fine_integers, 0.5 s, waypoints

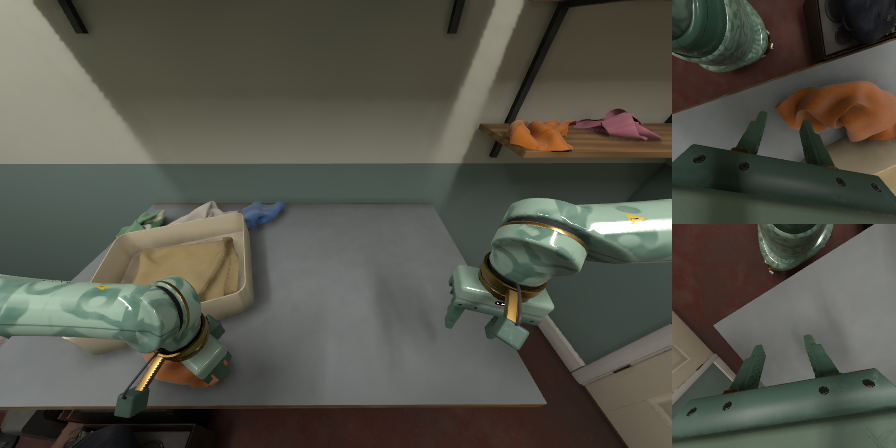R 339 -233 172, 0 -1 -100, 28 96 -1, 55. L 309 236 73, 3 4 -100, 50 86 5, 47. Base. Head 0 40. Camera 154 0 556, 77 0 -64, 0 -100 0
33927,-23259,17166,-4363,-31076,95,5480,30866,23586,7331,8182,30150,664,4660,0,0,0,10,6983

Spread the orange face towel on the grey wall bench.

33940,-23267,17157,-4360,-31078,98,5480,30867,23447,2526,8240,30147,653,4660,-21,-21,-1,9,6981
